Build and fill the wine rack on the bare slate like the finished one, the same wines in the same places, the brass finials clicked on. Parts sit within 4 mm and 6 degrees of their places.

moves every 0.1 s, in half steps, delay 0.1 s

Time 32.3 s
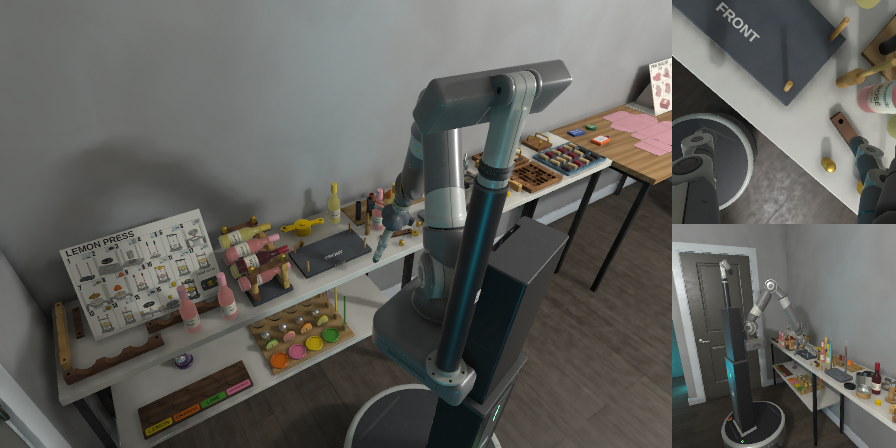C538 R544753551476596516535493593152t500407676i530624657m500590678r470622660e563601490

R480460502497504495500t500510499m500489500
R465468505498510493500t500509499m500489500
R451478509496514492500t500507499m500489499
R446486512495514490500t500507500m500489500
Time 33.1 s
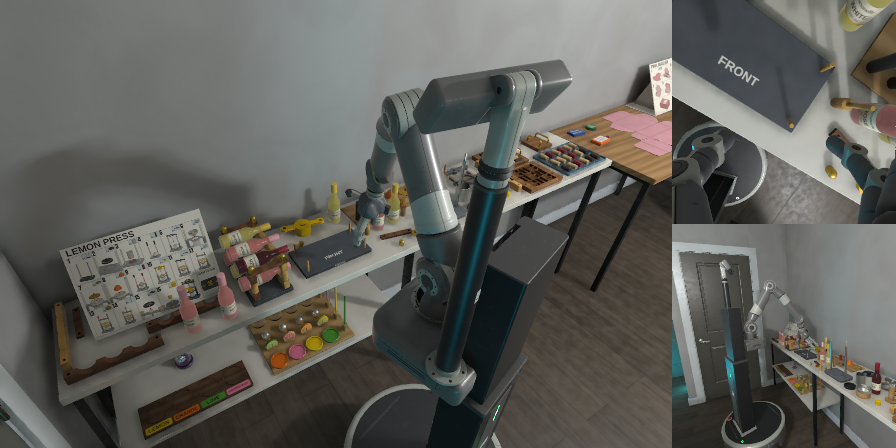C538 R524743554490599513551494586104t500431676i530625657m500557678r470621660e539601480

R444494511492516491500t500509499m500488500
R444496511494514492500t500509499m500488500
R444498511494514492500t500509500m500488500
R442498511492514491500t500510500m500488500
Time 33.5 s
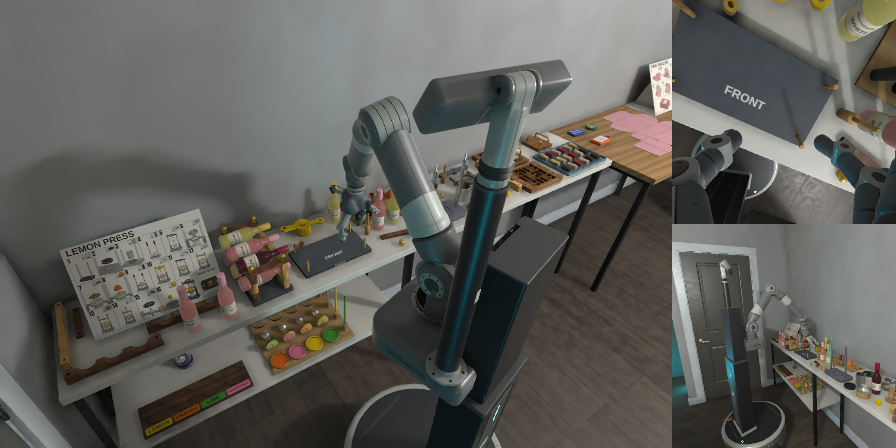C538 R512742557498600508561495579079t500440676i530625657m500543678r470621660e526606480

R443500513492516491500t500510500m500488500
R443502513492516491500t500510500m500489500
R446502512492514493500t500512500m500495500
R444504511494514494500t500512500m500496500
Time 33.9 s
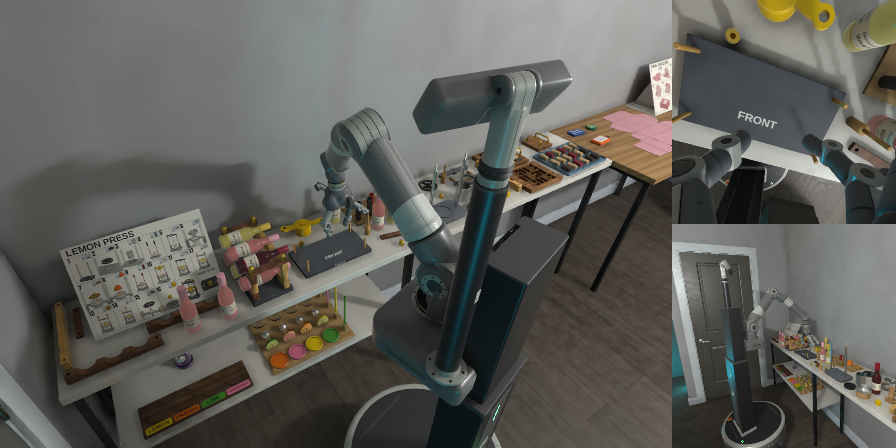C538 R501742559505600502569495573057t500450676i530625657m500531678r470621660e517612481

R444506511494516494500t500512500
R444506511492514493500t500512500
R446508512492514493500t500502500m500495499
R446510512491514495500t500511497i500495504m500482494r500501499
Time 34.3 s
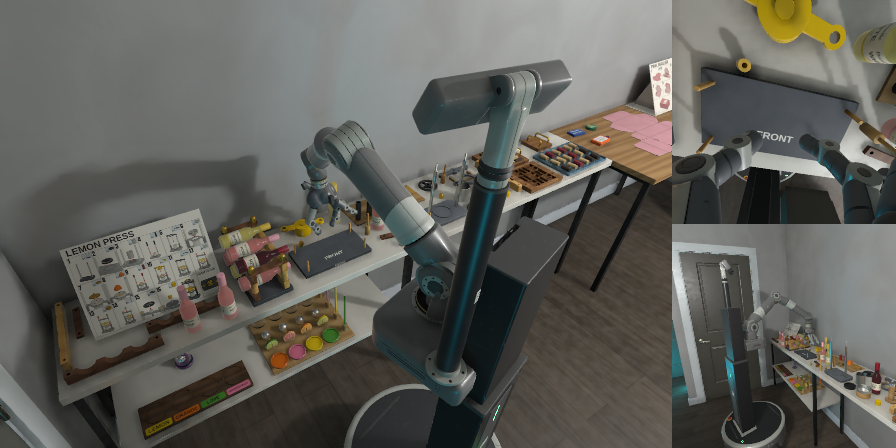C538 R489743561510599495576495564041t500464676i530625657m500528678r470621660e509621484

R446510512491516495500t500505500i500500499m500501500r500504496
R446512512491516495500t500509498i500498502m500493498r500502498
R446512512491514495500t500501501i500503498m500510503r500505496
R446512512490514497500
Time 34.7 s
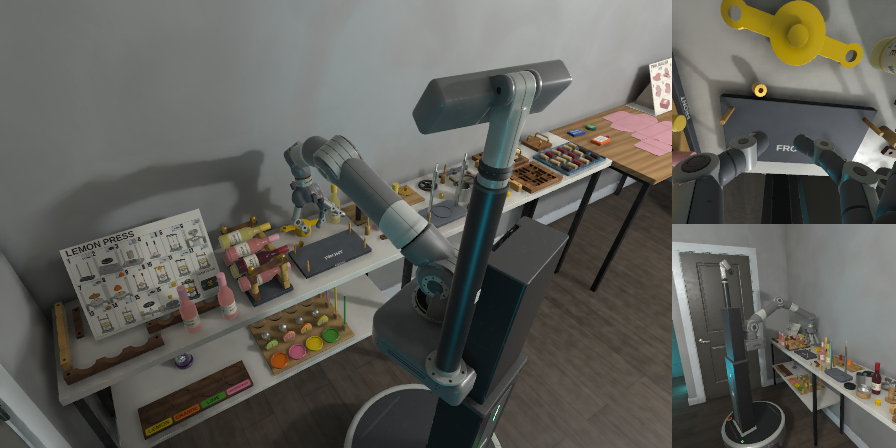C538 R476745564514598487583496555026t500471675i530623658m500520676r470620661e502634489

R452512512490514497500
R461512510492512498500r500504496
R475508507494508498500r500503497
R487504502
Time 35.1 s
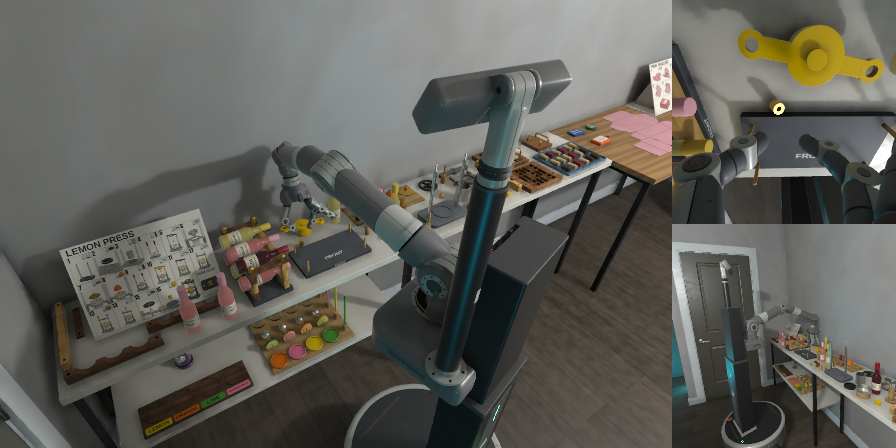C538 R467748566515597479588496547035t500469676i530625657m500528678r470622659e499648496

R497500501
hold
hold
hold
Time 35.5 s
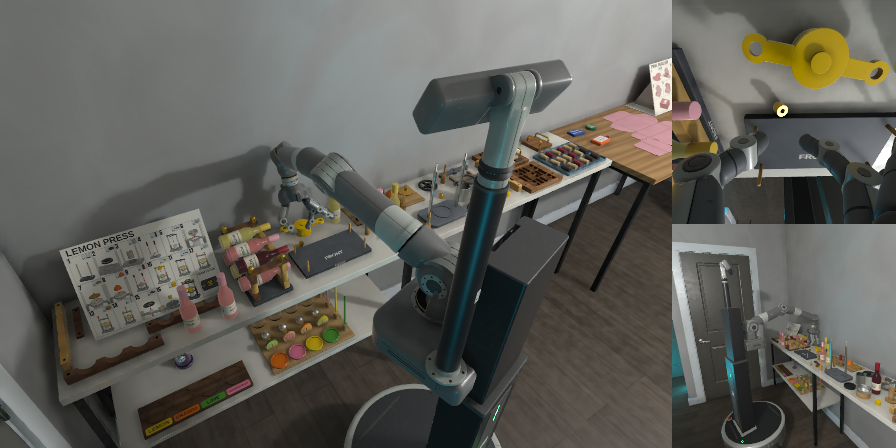C538 R466748566515597479588497546036t500469676i530625657m500528678r470622659e499650498

R500508500
R500528500
R500540500
R500538500
R500526500
